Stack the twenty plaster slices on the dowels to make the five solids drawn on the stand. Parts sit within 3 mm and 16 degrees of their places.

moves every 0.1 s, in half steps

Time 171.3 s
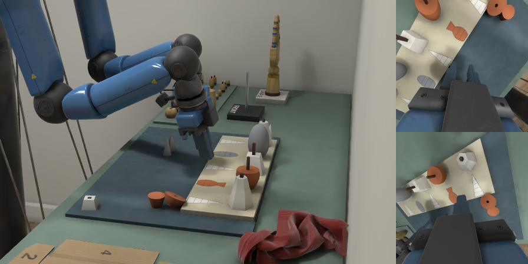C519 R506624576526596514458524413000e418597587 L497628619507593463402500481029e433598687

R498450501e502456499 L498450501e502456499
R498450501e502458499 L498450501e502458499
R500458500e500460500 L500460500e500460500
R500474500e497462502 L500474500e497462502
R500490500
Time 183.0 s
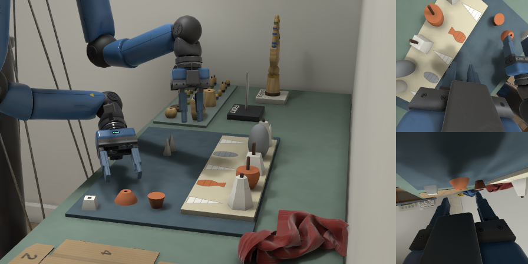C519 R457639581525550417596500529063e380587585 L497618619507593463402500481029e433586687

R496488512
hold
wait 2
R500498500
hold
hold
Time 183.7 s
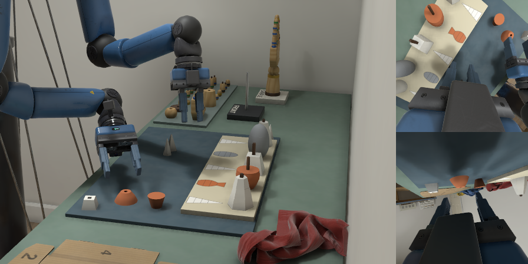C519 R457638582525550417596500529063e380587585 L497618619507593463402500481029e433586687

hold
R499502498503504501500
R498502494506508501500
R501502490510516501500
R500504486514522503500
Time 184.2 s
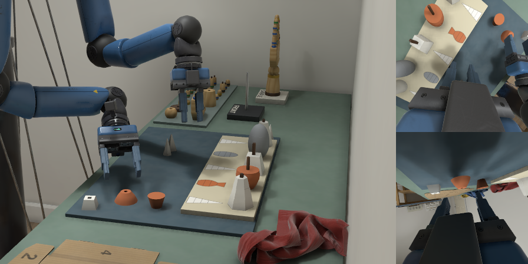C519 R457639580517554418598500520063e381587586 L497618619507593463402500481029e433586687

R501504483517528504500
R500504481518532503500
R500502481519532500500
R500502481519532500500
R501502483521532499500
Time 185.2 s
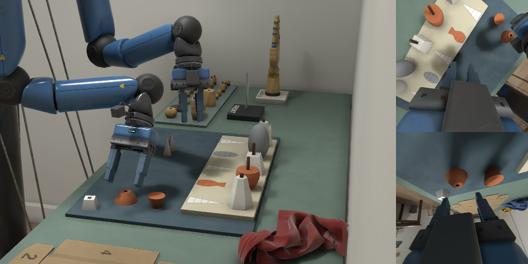C519 R458639570478580444593500464063e391588594 L497618619507593463402500481029e433586687

R501496483518530491500
R503494482517532489500
R505492482517532489500
R505490485517532489500
R504490483516532488500
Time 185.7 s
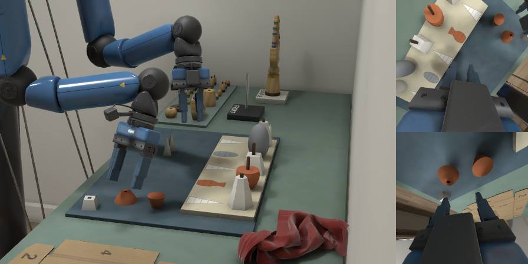C519 R459638565473591469576500435063e395588594 L497618619507593463402500481029e433586687

R505490482515530486500
R504488483514530484500
R504486483512532485500
R505486485511532484500
R506486484513530483500
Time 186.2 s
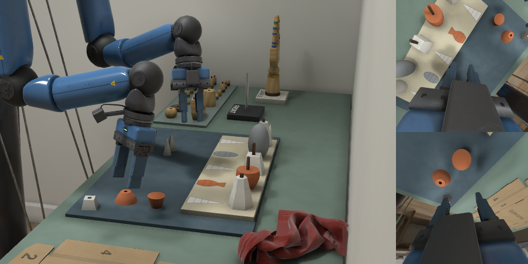C519 R460634561480597486556500417063e396588593 L497618619507593463402500481029e433586687

R505484485510530482500
R505482482509532480500
R504480483509530480500
R504478483507530481500
R505478485504530481500
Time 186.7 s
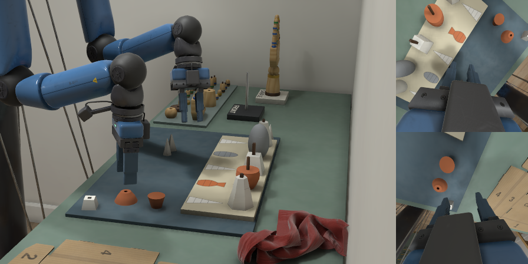C519 R462629556498600499526500404063e395588593 L497618619507593463402500481029e433586687

R504476483503532479500
R503474482503532479500
R502472480503532479500
R499472479502532480500
R496470479500530481500
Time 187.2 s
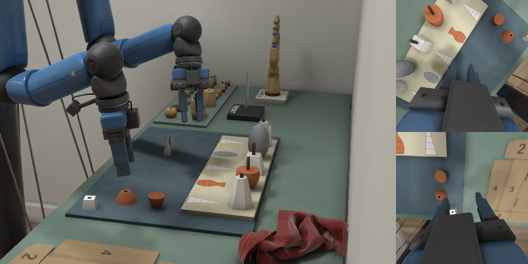C519 R462621551518598500496500400063e391588596 L497618619507593463402500481029e433586687

R492470477498528482500
R487474475499526487500
R487482482497520492500
R490488488497512495500
R495494492499506498500
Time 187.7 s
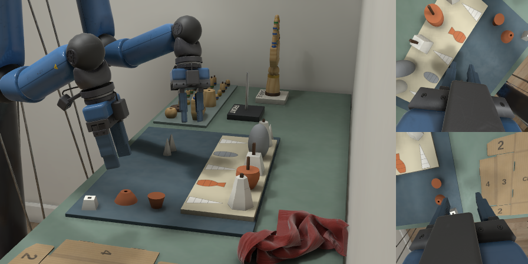C519 R459616546527596494478500403063e388588599 L497618619507593463402500481029e433586687

hold
R500500500
hold
L500500500
R500510500e500510500 L500510500e500510500
R500526500e500526500 L500526500e500526500
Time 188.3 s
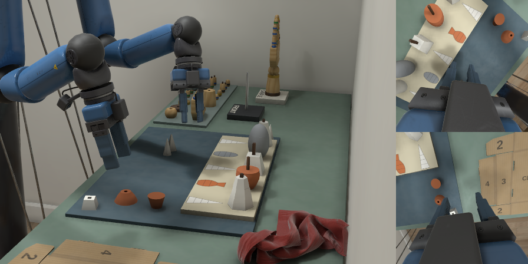C519 R459616545526596494477500403063e388589599 L497618619507593463402500481029e433587687

R500540500e498538501 L500540500e500538500
R500548500e497540502 L500548500e498542501
R500548500e497540502 L500546500e498542501
R500542500e498540501 L500540500e500540500
R498530501e502540499 L500530500e502540499
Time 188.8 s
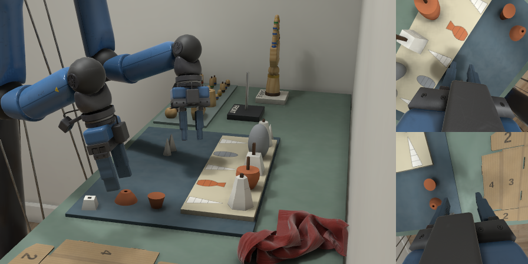C519 R459629545526596494477500403063e387600599 L497631619507593463402500481029e432598688

Re503528498 L500514500e503528498
R500502500
hold
hold
hold
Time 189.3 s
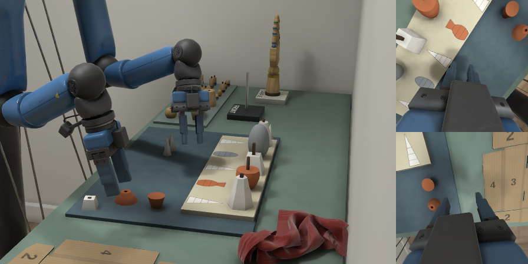C519 R459631545526596494477500403063e388603599 L497632619507593463402500481029e433601687

R500500512 L493500511
R501502523501500502500 L485500526500502500500
R502504544500500504500 L475502547500504500500
R502510563502500506500 L465504565500504500500
R503516576502500506500 L456504580500504500500
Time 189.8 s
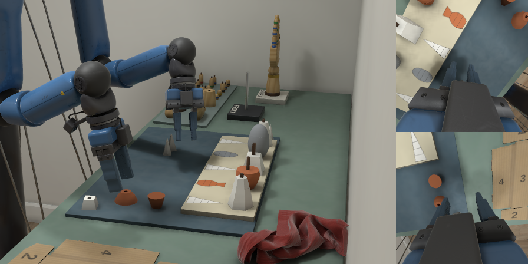C519 R459632554523597494477500403063e384603601 L492633628506593463401500484029e426603693

R504518581502500506500 L453504587500506500500
R503518576502500506500 L456506580500506500500
R502518567504500507500 L460506572500504500500
R502514548503500505500 L471504551500504500500
R502508529 L483502530
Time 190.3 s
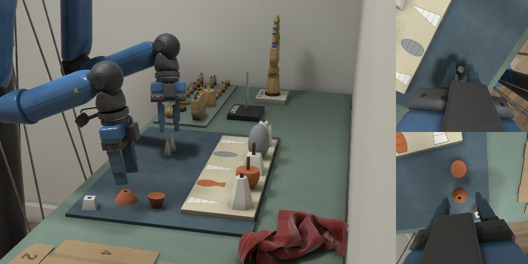C519 R460637573518598495477500403063e377602599 L481634648505592462401500488029e409603703

R501504513 L494502513
hold
L500500500
hold
hold
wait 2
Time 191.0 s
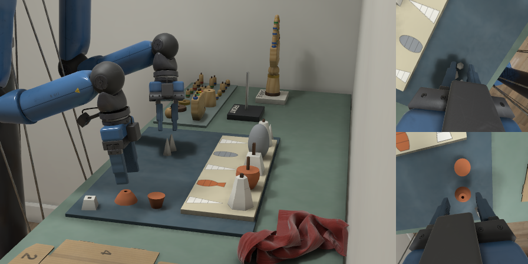C519 R460638575518598496477500403063e376602599 L480634650504593462401500488029e408603704

R500510500 L500510500
R498522501 L500524500
R497536502 L498538501
R498546501 L498544501502500499500
R500544500 L500542500
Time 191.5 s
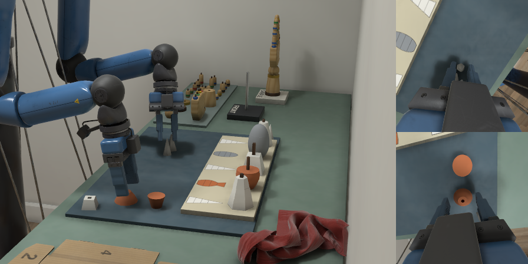C519 R460646575517598496477500403063e374601600 L480643650504593463401500488029e406603704

R500536500501500502494 L500536500500500500494
R500526500 L500526500
R500514500 L500516500
R498506501499500498494
L500500500500500500494
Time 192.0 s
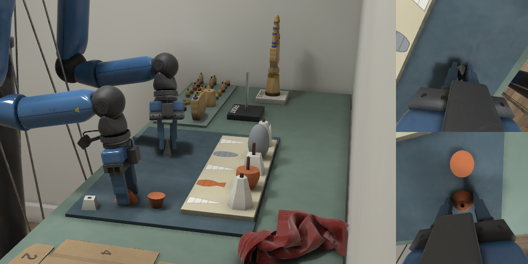C519 R460651575517598496477500403051e374601600 L480648650504593463401500489019e405602705

L500498500500500500494
L500500500500500500494
L500500500500500500494
hold
L500500500500500500494
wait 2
R500500493500502500500 L499488498
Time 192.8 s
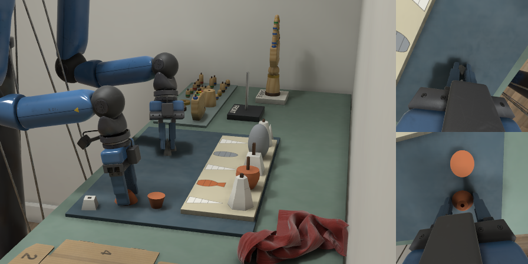C519 R460651575517598496477500403051e373601600 L480648650504593463401500489016e405602705

R498500485500504500500 L503474493500498500500
R495500473500508500500 L515462472500494500500
R492502460500510500500 L528456447500488500500
R489502448 L540454428500476500500
R488502444498502501500 L546460419500466500500
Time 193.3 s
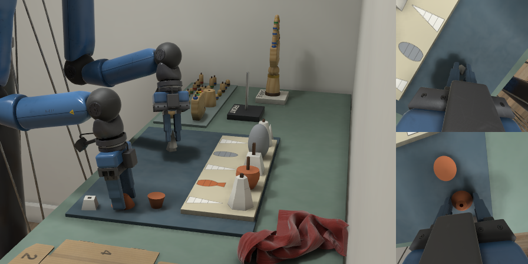C519 R458651567518598496472501404051e375601602 L485638640508593464402500478016e414603701

R489502445498502501500 L547466413500462500500
R489500453498504501500 L547470413500462500500
R492500465 L547472413500462500500
R495502477500502500500 L546474412498462501500
R497502488 L548476411497462499500
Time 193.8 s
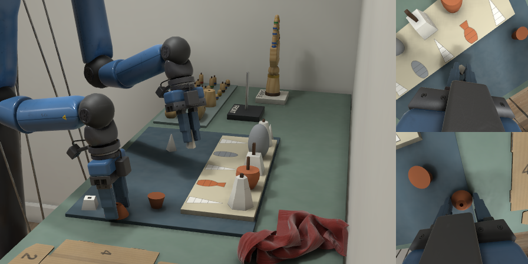C519 R456651556517598495470501405052e380602603 L498630616520593469417500445016e432601686

L548478411499462498500
L548480411500464500500
L548482411500462500500
L549486412500462500500
L549486412499462498500
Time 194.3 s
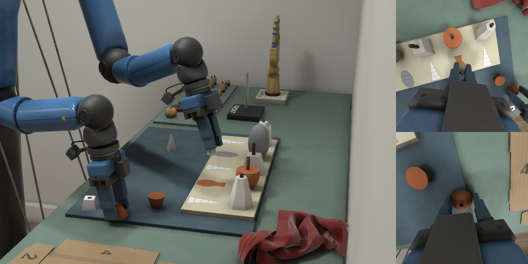C519 R456651556517598495469500405051e380602603 L510626594529593478439500421016e446591664

L549488410499462498500
L548492411500464500500
L542496421500468500500
L537498432499472498500
L528500451499478498500
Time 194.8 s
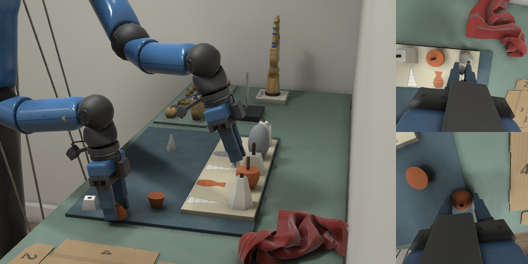C519 R456651556517598495469500405051e380602603 L524624568536593490471501404016e458569640

L517500470498486501500
L508500486
hold
hold
hold
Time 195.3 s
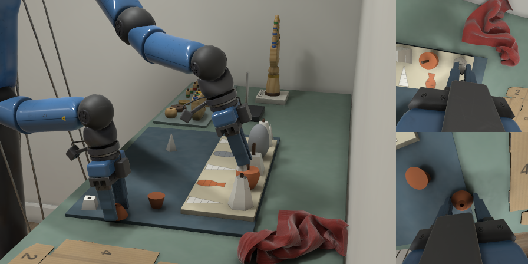C519 R456651556517598495469500405051e380602603 L526623564536593491477500403016e461560635

hold
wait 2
R500500500506498498509 L500504500500498500500
R500500500512496497500 L500508500500496500500
R500500500522492493500 L500510500
R503500501528490492500 L500514500
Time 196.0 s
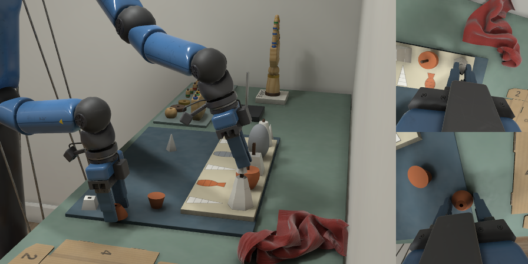C519 R456651556520598505473510404060e382602603 L526625564536593492478500402016e461559635

R502500499525492494500 L500514500
R500500500517494497500 L500512500
R500500500509496499500 L500508500
R501498502
hold
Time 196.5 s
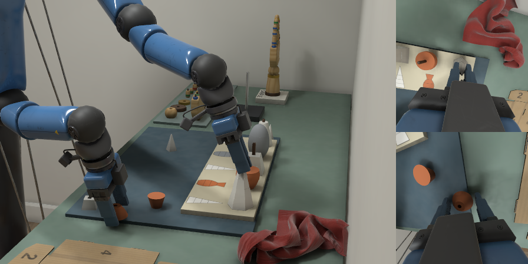C519 R456651556522596519478524405060e387603601 L527628564536593492479500402016e461558634

R498500501500500500494 L498500501500500500516
hold
hold
hold
R500498500500500500494
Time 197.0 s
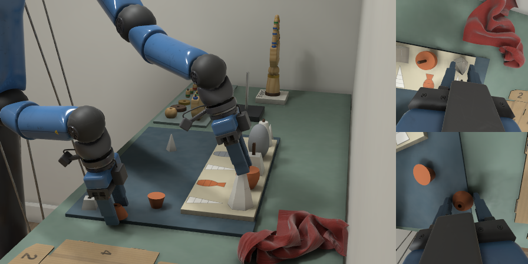C519 R456652556522596519478524406054e387603601 L526628564536593492479500402032e461559634

hold
R500498500499500498494
R500500500
R500500500500500500494
hold
hold
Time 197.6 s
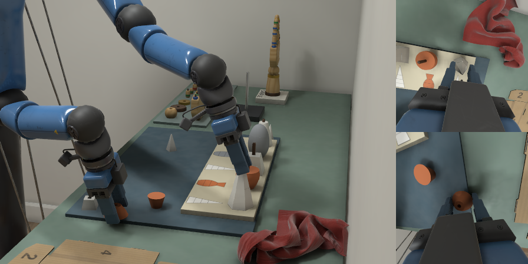C519 R456651556522595519478524405048e387603601 L526628564536593492479500402032e461559634

R500494500 L492498503
R501484502 L479496504
R510472505 L459494510
R523464509 L448490519
R540458518 L467490552
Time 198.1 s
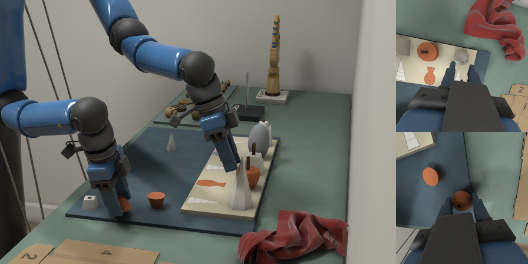C519 R458647556522596519478524405048e388603599 L520627566536593492478500402032e455569639

R557458526 L495492586501502502500
R575458533 L516494604503504505500
R586460538 L528492608502504506500
R591464539 L535492608502504506500
R592468541 L536494605503504505500
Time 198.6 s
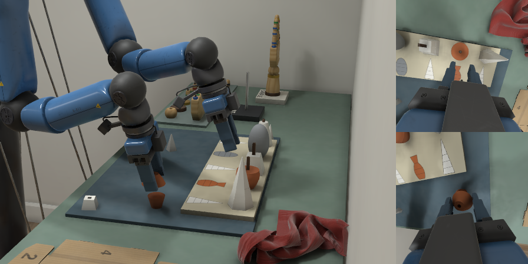C519 R479635566522596519478524405048e399603591 L522624593532594491475500403032e453585658

R592470541 L536492602503506505500
R592472541 L536492602502506506500
R595476542 L539494603500504504500
R595480542 L539498603502504503500
R595482542 L539498603503504505500
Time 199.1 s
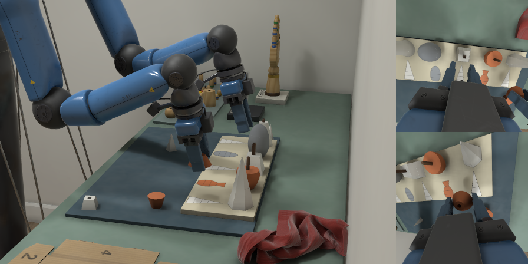C519 R505628577522596519478524405048e420599587 L532622621528596491470500405032e455591672

R592484541 L539498603503504505500
R586488538 L541498602503504505500
R575492533 L540500600503504505500
R559496526 L540502600502504503500
R546498521 L538506601502504503500
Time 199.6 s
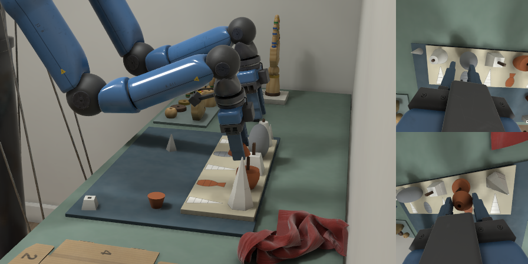C519 R526626587522596519478524405048e438591587 L542622647523597492467500406032e460591682

R531500511 L538510601503504505500
R517500508 L540514600502504506500
R508500505 L539520596503504505500
L536528591502504503500
L528534574502504503500
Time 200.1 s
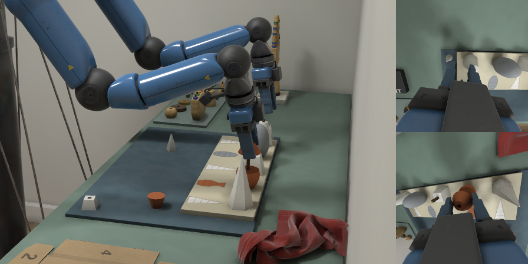C519 R532626589523596519478524405048e442589588 L554628676518598492462500407032e467588692

L520536554502504503500
L512530530
L504522514
L500510504
L498502501
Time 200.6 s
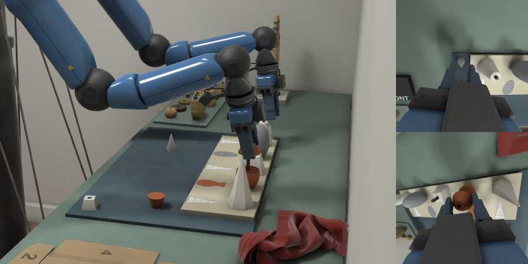C519 R532626589522596519478524405048e442589588 L557635685516598493461500408032e469587695

hold
R500498500
hold
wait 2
R499504498 L498510501
R499508498503500501500 L498522501
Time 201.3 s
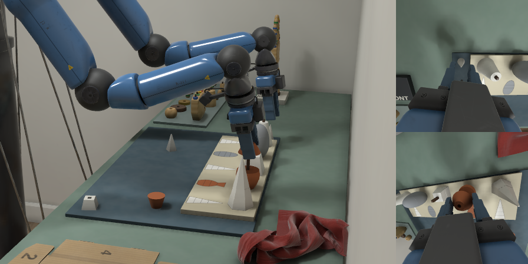C519 R532626589522596519478524405048e442589588 L557635684516598493461500408032e469587695

R497512499 L498536501
R500516500 L500544500
R500532500 L500544500
R500542500 L500536500500500500494
R500538500 L500524500
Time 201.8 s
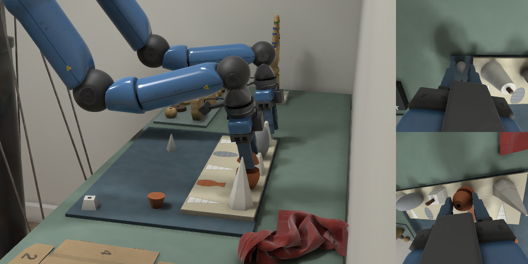C519 R532633589522595521478526406048e441590588 L557647685516599493461500408032e468588695

R500526500 L502514499
R500518500 L502508499500500500494
L502504499500500500494
L502502499500500500494
L502500499500500500494
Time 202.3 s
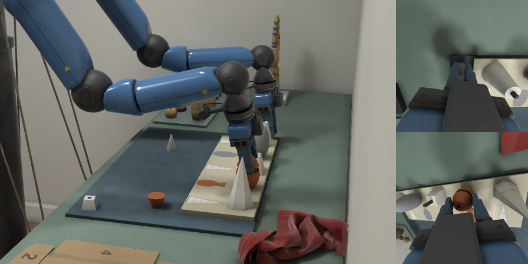C519 R532634589523595521478526406048e440590587 L557648685516598493461500408017e468588695

L502500499500500500494
hold
L503502501500500500494
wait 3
L502500499
hold
R500514500497502502500
R501512502495502503500
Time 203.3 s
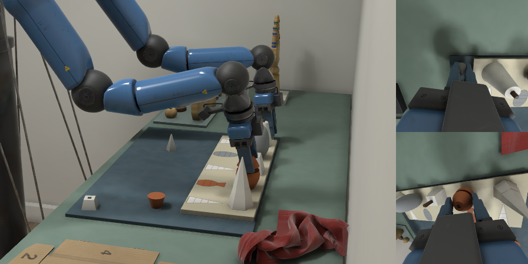C519 R532634589523595521478526406048e440590588 L557648685516598493461500408017e468588695

R501500502
R501486502494500502500
R501470502
R501458502
R501466502
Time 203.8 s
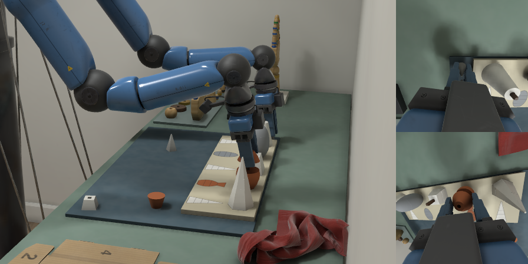C519 R532630589522596518477523405048e441589588 L557648684516598493461500408017e468588695

R500482500
hold
R502498499
hold
hold
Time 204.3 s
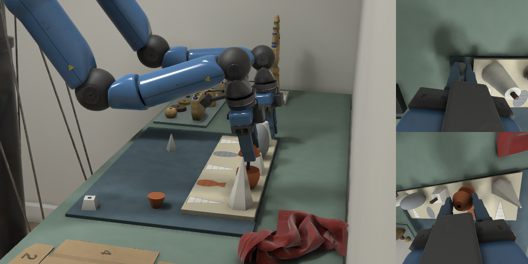C519 R532628589522596518477523405048e442589588 L557648685516598493461500408017e468588695

hold
hold
hold
R499498498504500500500
R496496498509500499500
R497504499
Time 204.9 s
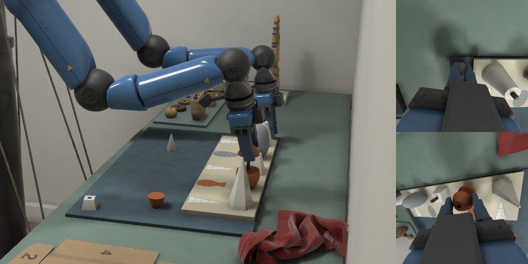C519 R532627589522595521477526406048e442589587 L557648685516598493461500408017e468588695

R498516501
R501532502
R500544500
R500536500
R500518500
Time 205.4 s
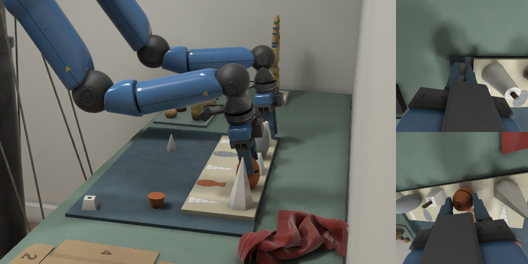C519 R532636589522595522478527406048e440590587 L557648685516598493461500408017e468588695

hold
R498504501502500499500
hold
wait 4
R500508500500500500516
R501510502
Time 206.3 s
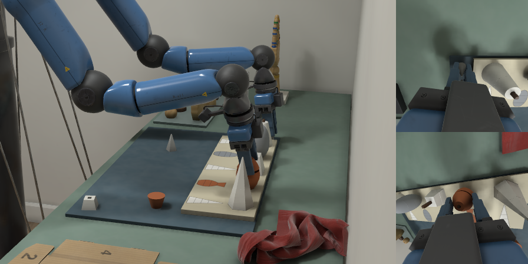C519 R532636589523595522478527406048e440590587 L557648685516598493461500408017e468588695

hold
hold
hold
hold
hold
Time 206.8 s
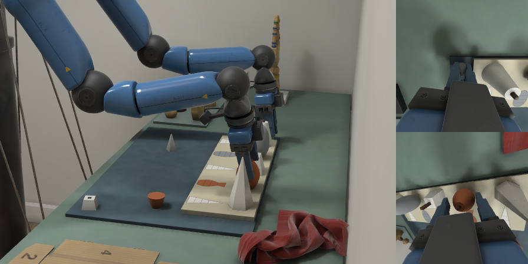C519 R532637589523595522478527406064e440590588 L557648685516598493461500408017e468588695

hold
hold
hold
R496492500 L500490500
R489482502 L500478500
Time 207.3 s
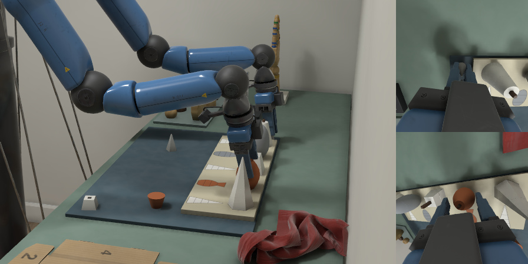C519 R532636589523595522478527406064e440590588 L557647685516598493461500408017e468588695

R478470502 L500458500
R465462501500502500500 L498442497
R449462494498514501500 L492434484500496500500
R433468488495528503494 L487436468501490502500
R421476484493534504500 L480442453501486502500
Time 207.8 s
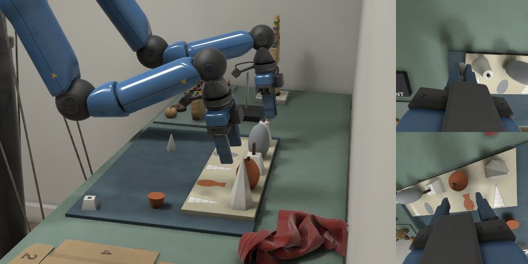C519 R518627588525596516464525410064e430595589 L555631680516599494465500406017e468588693

R416482480493536504500 L477448446500484500500
R415488478493538504494 L476462444500486500500
R412492477493538504494 L479476447500488500500
R412496477493538504494 L484490460500490500500
R414498476494538506494 L491498475
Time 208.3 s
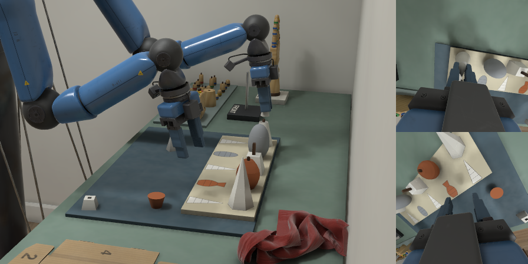C519 R497624583525597503437519425050e411602592 L550624667517598496476501403017e466589687

R415502473494536506494 L495500489498498501500
R415504473494536506495 L498500497
R414506476495538508500
R414508476495538508500
R416510475495536508500
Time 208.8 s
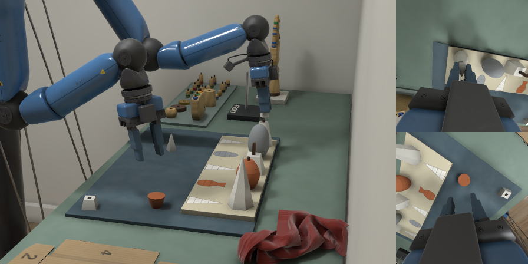C519 R471626575517598490412511454041e392603594 L550624666517599496477500403017e465589687

R416512475495536508500
R416516475498536508500 L500500500
R416518475498536508500
R421522476498536508500
R428524479498534508500
